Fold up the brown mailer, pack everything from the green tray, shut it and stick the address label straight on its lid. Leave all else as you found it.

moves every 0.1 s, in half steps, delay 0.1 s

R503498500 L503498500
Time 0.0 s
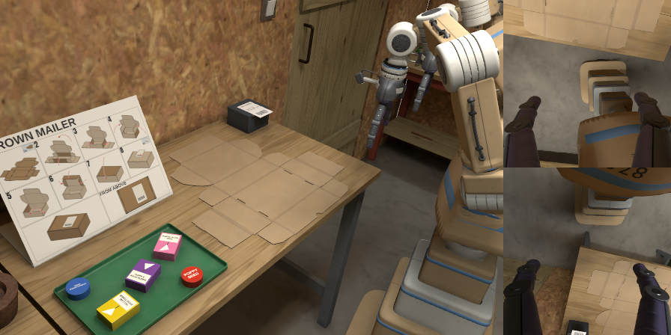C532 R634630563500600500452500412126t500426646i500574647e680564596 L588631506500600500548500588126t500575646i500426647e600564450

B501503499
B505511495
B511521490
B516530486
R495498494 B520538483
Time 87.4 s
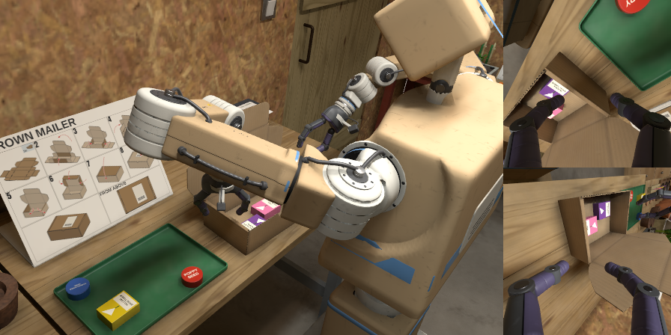C532 R550663535438568462443427463050t500466646i500533647e646595561 L492673466502596529401506487064t500541646i500460647e470582402

L445528403486434500500
L464550412486432500500
L485576424487432501500
L497568444490448500500
L501532474494478501500
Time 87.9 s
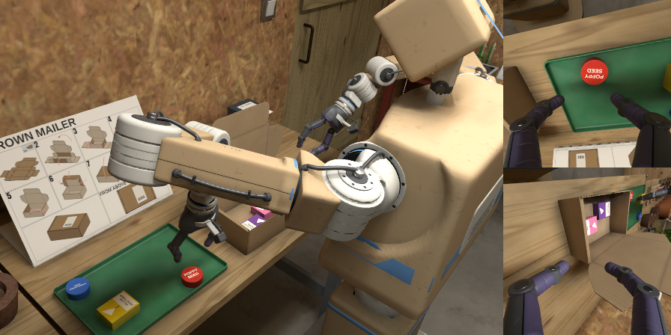C532 R550663534438568462443427463050t500466646i500533647e646595561 L479684442488598514429502429064t500541646i500460647e467587391

L501506491499494502500
hold
hold
L502514501t500495500i500505500
L502530501
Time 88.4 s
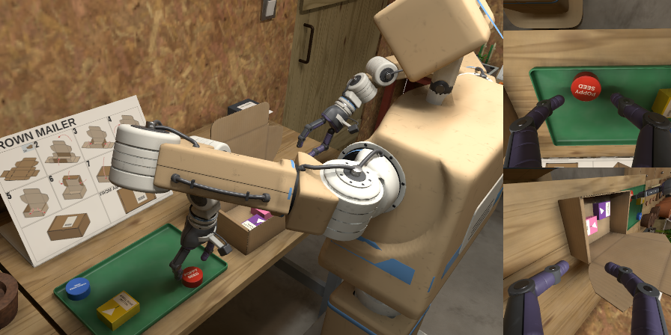C532 R550663535438568462443427463050t500466646i500533647e646595561 L479689438486598511437500422064t500541646i500460647e467590391

L501534498t500495500i500505500
L504532498t500495500i500505500
L501518498t500495500i500505500
L501504498t500495500i500505500
Lt500495500i500505500
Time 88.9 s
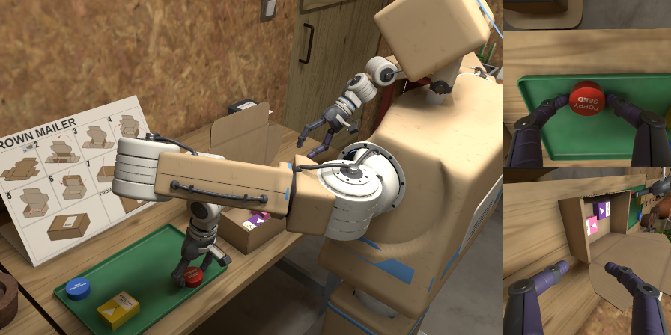C532 R550663535438568462443427463050t500466646i500533647e646595561 L479697439486598511437500422050t500533646i500467647e466596393

Lt500499500i500501500
Lt500497499i500506499
Lt500493498i500511497
Lt500490498i500515496
hold
Lt500490498i500515497
hold
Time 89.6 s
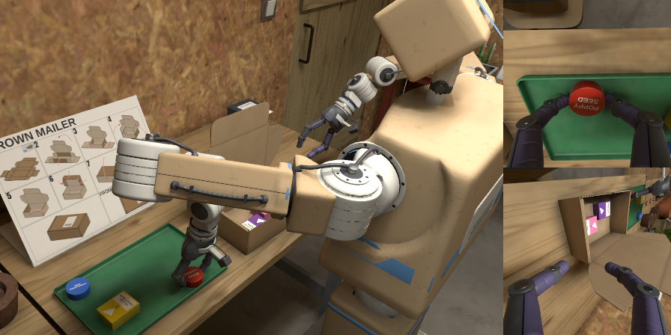C532 R550663535438568462443427463050t500466646i500533647e646595561 L479697439486598511437500422043t500530646i500470646e466596393

hold
L503498500
hold
hold
hold
Re498500503 L500464497e500472497
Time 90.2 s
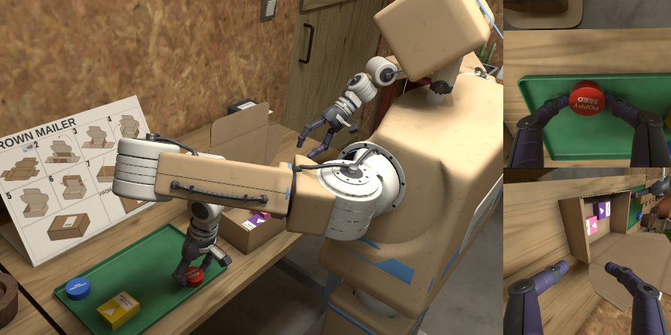C532 R550663535438568462443427463050t500466646i500533647e646595561 L479697439486598511437500422043t500530646i500470647e467596393

L499430502e502448497
L496416527500502500500e508440513
L495414555500504500500
L504426578498504499500
L516446592498504499500
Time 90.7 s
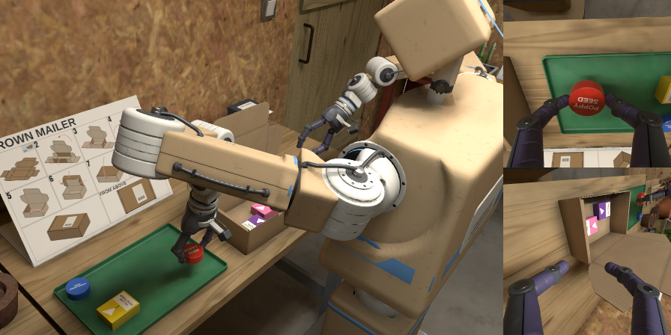C532 R550663534438568462443427463050t500466646i500533647e646595561 L478680445486598512436500423043t500530646i500470647e468584396

L535466600500504500500
L551486599
L558494599502504501500e554500601
L559496600502504501500
L559494597502504501500
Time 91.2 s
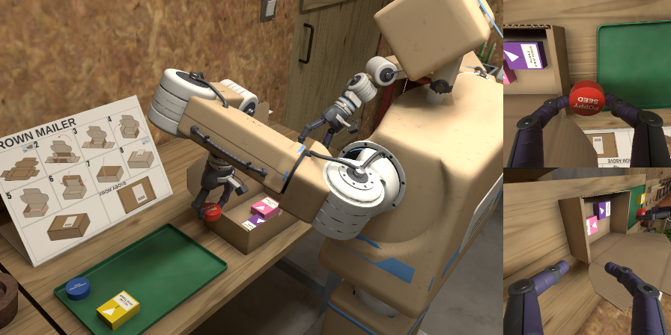C532 R550663535438568462443427463050t500466646i500533647e646595561 L488673473487599511433500425043t500530646i500470647e478580421

L555500592
L547528579503504500500
L534558560
L518588534
L503600509e523568523
